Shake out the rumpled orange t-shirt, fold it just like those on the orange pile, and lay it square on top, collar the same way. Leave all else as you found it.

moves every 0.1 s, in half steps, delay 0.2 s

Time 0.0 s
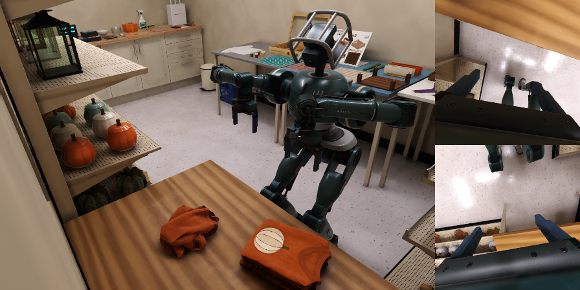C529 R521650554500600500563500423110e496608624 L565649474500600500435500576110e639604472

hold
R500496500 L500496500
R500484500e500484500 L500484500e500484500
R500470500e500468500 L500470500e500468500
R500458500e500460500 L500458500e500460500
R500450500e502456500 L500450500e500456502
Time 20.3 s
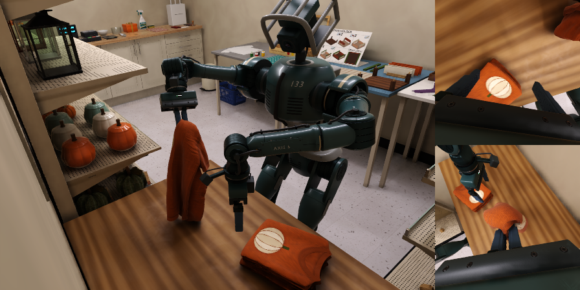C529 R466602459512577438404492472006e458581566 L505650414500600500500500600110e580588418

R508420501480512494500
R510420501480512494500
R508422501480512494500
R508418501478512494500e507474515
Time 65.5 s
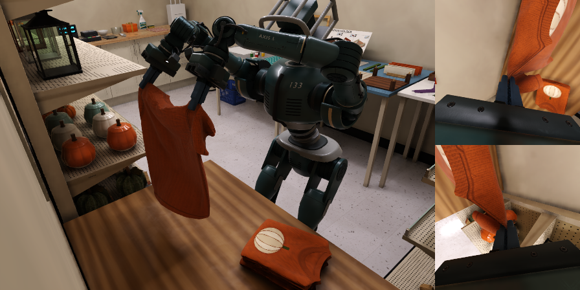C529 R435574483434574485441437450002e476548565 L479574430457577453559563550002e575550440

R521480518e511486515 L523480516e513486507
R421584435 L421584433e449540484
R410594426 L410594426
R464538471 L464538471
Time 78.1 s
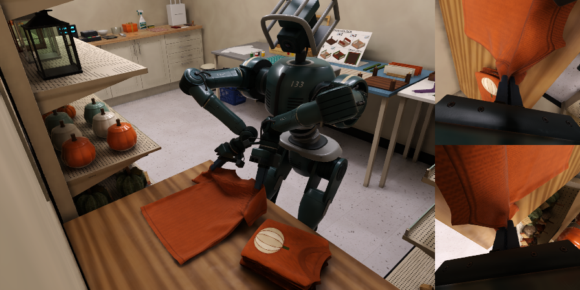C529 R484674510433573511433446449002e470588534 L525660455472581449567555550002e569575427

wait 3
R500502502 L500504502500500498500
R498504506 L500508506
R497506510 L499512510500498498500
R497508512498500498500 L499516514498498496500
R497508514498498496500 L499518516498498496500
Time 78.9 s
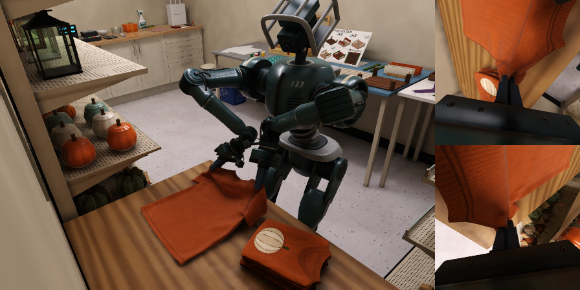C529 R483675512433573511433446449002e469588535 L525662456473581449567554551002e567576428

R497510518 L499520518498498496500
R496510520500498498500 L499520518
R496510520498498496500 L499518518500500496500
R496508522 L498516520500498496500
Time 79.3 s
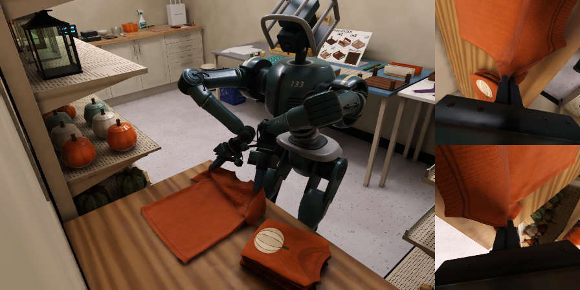C529 R482677515434575510432447449002e467589538 L524666460476581447568553551002e561579431

R496508522500500496500 L498514520500498496500
R498510522 L498516520
R498510522500498496500 L498516520500500496500
R498508520 L498516520500498496500
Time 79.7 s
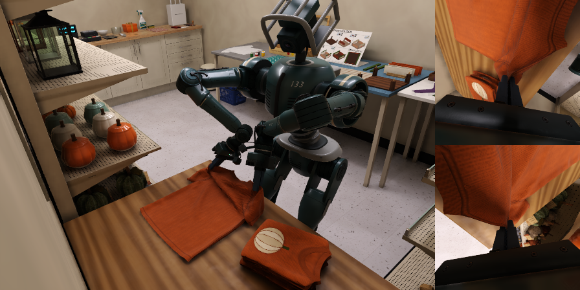C529 R482679520436576509431449449002e465589541 L524669464479582447569551552002e555583434

R501508518500498496500e488508519 L501518518
R505508516500498496500e486520523 L505520514502500498500
R505508514500498496500e488520521 L505522512504500496500
R507508511500500494500 L507522511504502496500
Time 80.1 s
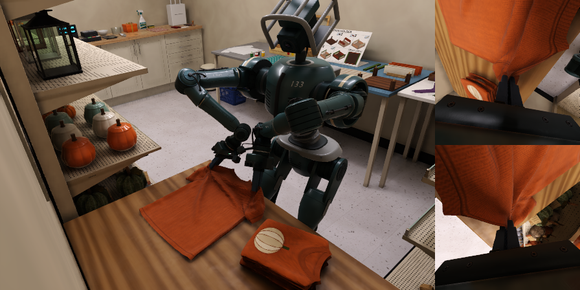C529 R482681524438578508431450448002e463592546 L524673468481583448569549552002e551587437

R507508511499500494500 L509524509504502496500
R509508511499498494500 L509526509
R509508511500498494500 L507524509504500498500
R507508509500498494500e495510512 L509522509e494510505
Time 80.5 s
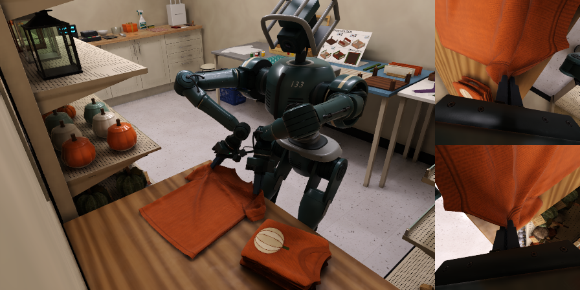C529 R484683527442581507429454447002e461593548 L526679471482585450571546553002e550591437

R507506507500498496500e491516517 L507520507504502498500
R505504506500498496500e492520519 L505516506
R504504504e493514515 L504512504502500498500
Re498508506
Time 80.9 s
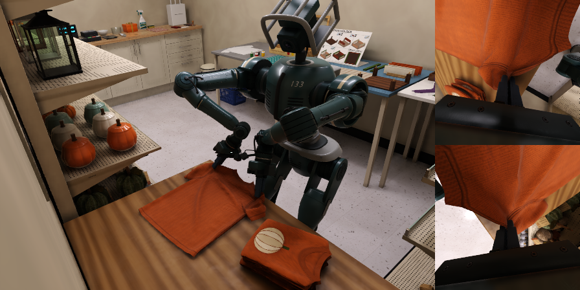C529 R485684528444583506428456446002e460596552 L527683472483586452572544554002e549593438

L502502500
hold
hold
hold
hold
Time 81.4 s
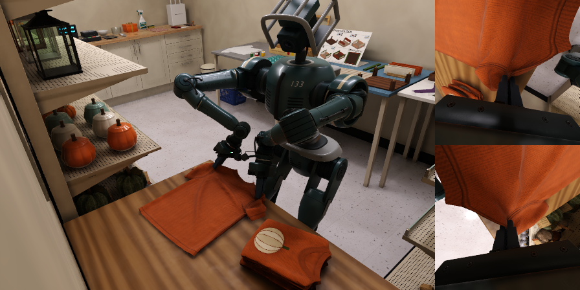C529 R485684529445583506428456446002e459597553 L528684472483586453572544554002e549594438

R500500500498498498500 L502500502502498500500
R500500500498496498500 L506500504
R500500500496492498500e495500516 L509500509504498502500
R500498498496490496500e492504525 L511500511504496504500
R498498498496490496500e489504531 L513500511504494504500
R498500498496490496500e491508531 L513500511504494502500
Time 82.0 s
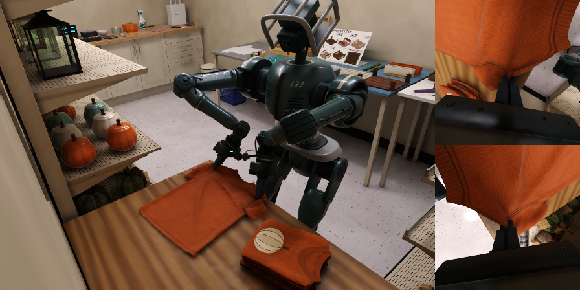C529 R485684529446584502430456444002e458597556 L529684474483587454570544556002e549594437

R500500498496492498500 L511500509504496502500
R500500500496494498500 L505500506
R500500500 L504500502502498500500
R498500500500500500522 L502502502502498500521
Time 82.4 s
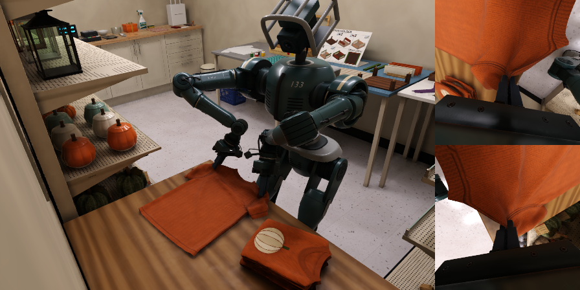C529 R485684528448585495433456440002e457598561 L532684476482588456567544559002e549596437

R500498500 L500500502500500500500
R502496500 L500496502
R504496500 L502494502
R504494500 L502494502
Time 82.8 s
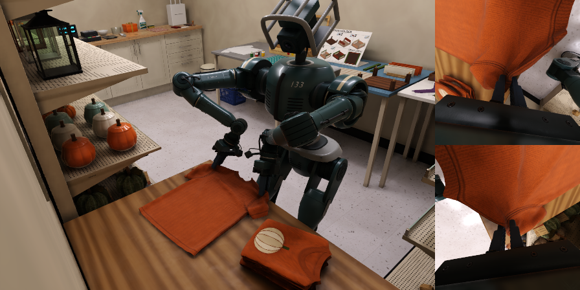C529 R485684528448585495433456440024e457598561 L532684476482588456567544560023e549596437

R506488500 L502488504
R510482501 L503482508
R514474501 L505472514
R516468501 L507468515
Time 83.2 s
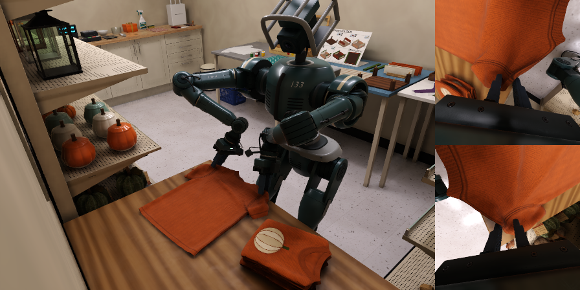C529 R486682528448585495433456440024e457597561 L532682477482588456567544560023e549594438

R510474499498502496500 L504474504504496500500
R504482496495508490504 L500482494510492501505
R499482492493514483500 L499482486514490499500
R497476490492516479503 L497476482518486499508
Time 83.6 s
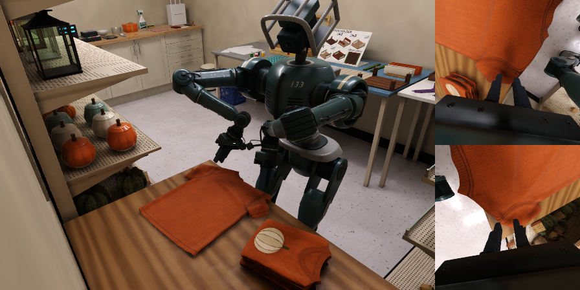C529 R489675528451587495430458443029e457594563 L533675479483589459565542564024e552591436

R497472488490518477500 L498472478522482500500
R499472488490520475503 L498472476524482500503
R501472484488522473500e502482554 L498472476526482500500
R503474482488522475500 L500474476524480500500
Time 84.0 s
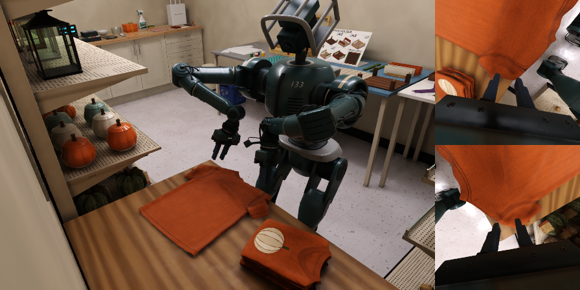C529 R489669525467594494416468457034e456590576 L533669474487595472556530577035e565587425

R508476481492522481500 L504476474518474501500
R510478479495524486500 L506478472514468501500
R512480475497526488500 L508480473512466501500
R514482475497526488503 L510482473510466503503
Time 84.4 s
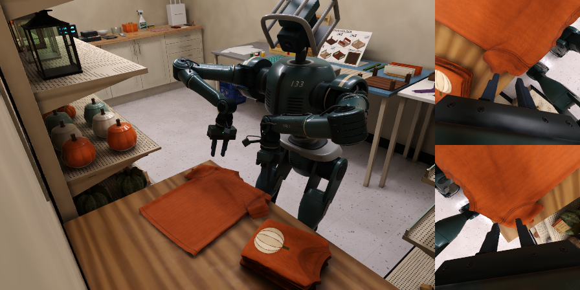C529 R490664521481598492406479475035e456587581 L534664468491598485539518590035e580586419

R516482475497524488500 L510482473510466503500e549492488
R516484473497524488504 L510484473512468503500
R516484473497524488500 L510484471512468503500
R516484473497524488500 L510484473510466501500
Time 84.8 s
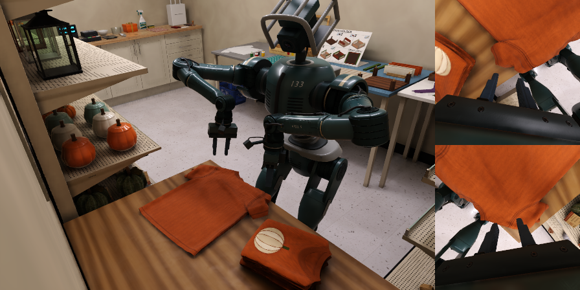C529 R493660516488599493401487492039e456587577 L536660463492599490517511598038e591585416

R516484475497524488500 L510484475510468501500
R514486477497522488500 L508486477510472501500
R512488481497516492500e503490488 L508488481508478503500
R507492487498510496500e503490488 L505492486504484502500
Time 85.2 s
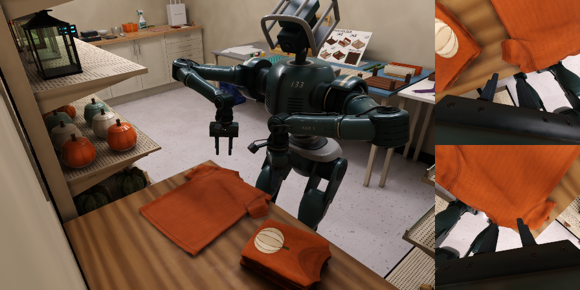C529 R497656510497600492401498513039e456587574 L538656457492600497490502599038e601586414

R502496494500506498500 L502496494502492500500
hold
hold
hold
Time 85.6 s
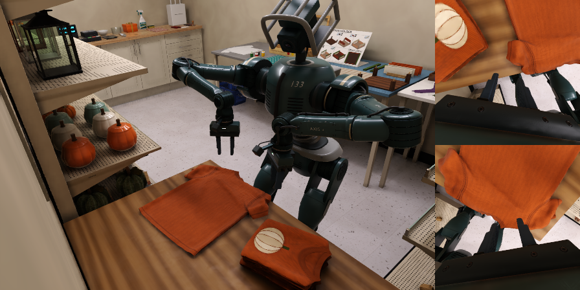C529 R498655508498600492402500518039e457585573 L539655455491600499483500598038e605586414

B501500500
B509496500
B522489500
B533484500
B535484501
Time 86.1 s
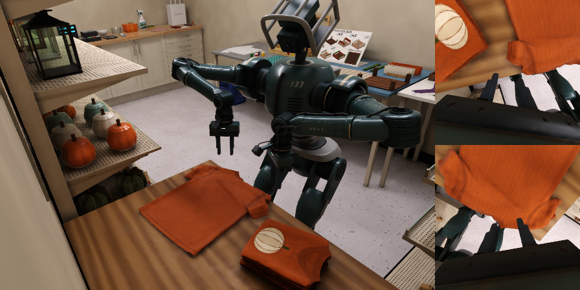C529 R496655507498600491402500518039e452585571 L537655454491600499483500599038e600586413

B528487501
B513494500
hold
hold
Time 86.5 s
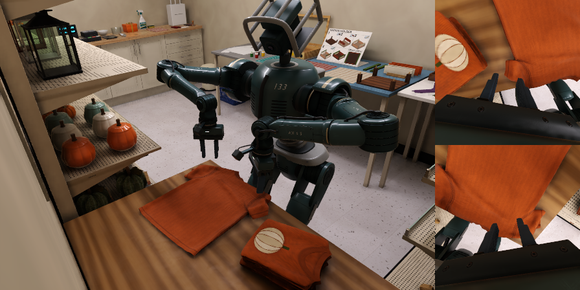C529 R480655503499600492402500517039e439585568 L521655450492600499483500598038e587586409

hold
hold
hold
R502500500
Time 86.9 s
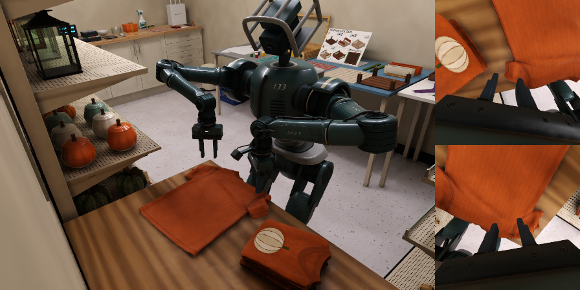C529 R481655503499600492402500517039e440585568 L522655450491600499483500599038e588586410

hold
hold
R509502491500502500500 L492502495500496502500
R520502482500506500500 L483504489498490502500
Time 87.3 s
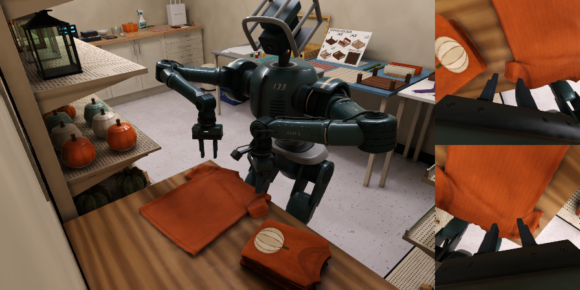C529 R482655503498600492402500518039e440585568 L522655450491600499482500598038e588586410

R531504468498510500500 L474506480498482504500
R538508459498514502500 L464506475498478506500
R546508452498516502500 L458506472497474508500
R550508450498516500500 L456508470495472508500
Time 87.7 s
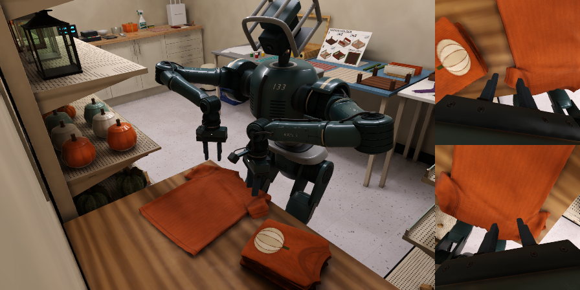C529 R489657496497600491403499526039e441585557 L515657446488599495469501595038e585587410

R550508448496516500500 L454508468495472508500
R548508450496516500500e530496430 L454508468497472508500
R550508448498516500500e536496429 L454508468497472508500
R550510448498516502500e538506429 L456510468495472508500e469498505
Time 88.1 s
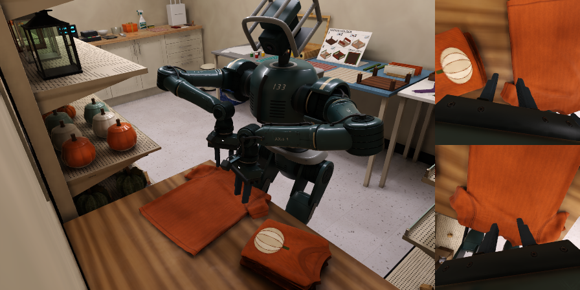C529 R500658484496599489408500538039e447586540 L505658438484598490448501586038e579588410

R548512450496516502500e539512435 L456514470495472508500
R546514450496516500500e543510439 L456516470495474508500
R544520449498516500500e543518443 L458524470498482506500
R544526449498518500500e545522445 L458528470498488504500
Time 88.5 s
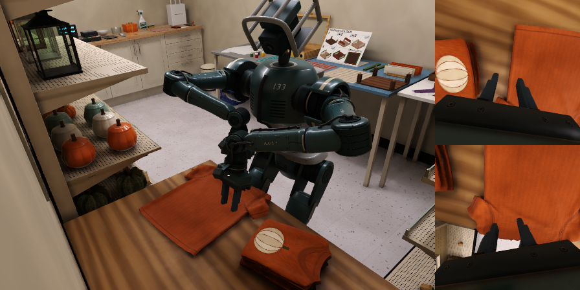C529 R511661473493599488413500550039e456587525 L496662431482597483432500573038e572589411

R540530451500518500500 L460534475
R538534451500516500500 L458538474
R538536453498516500500 L460540473
R536536453498516500500 L462542475
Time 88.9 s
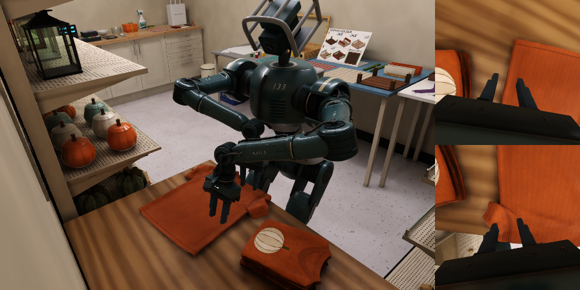C529 R520669461491599489421500561039e467593514 L486670425482597482430500571038e565593412

R534536455500516500500 L464540477
R532532458500514500500 L466536479
R525524468498510500500 L473528484
R518518479498508500500 L483520489
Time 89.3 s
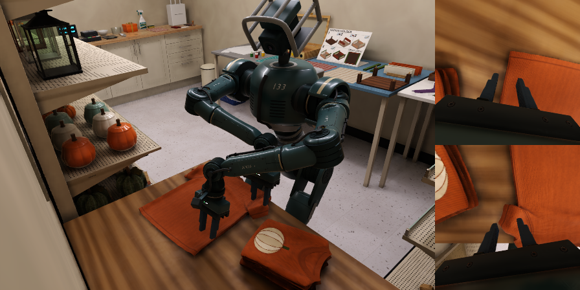C529 R527676452490599490428500569039e478599506 L479679420482597482430500571038e558600415

R509508489 L493510493
hold
R500500500
hold
